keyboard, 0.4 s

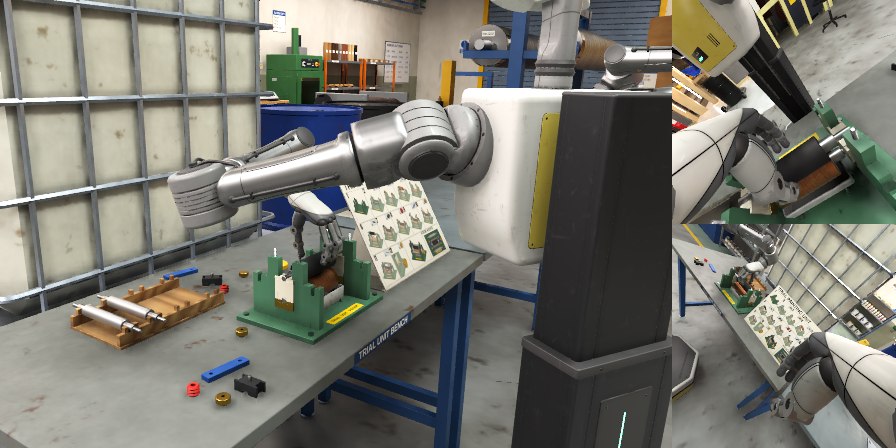R 630 189 1502, 0 100 0, -98 0 18, 34, tips 14 26 134, 25 76 136, 7 76 136, -11 76 131. L -44 405 1227, 0 100 1, -84 0 54, 54, tips 13 -16 134, 25 -85 136, 7 -86 135, -11 -87 132. Base. Camera 539, 1 26 97, 100 -2 0

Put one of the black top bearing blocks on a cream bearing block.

R> x1 L> r90 x1
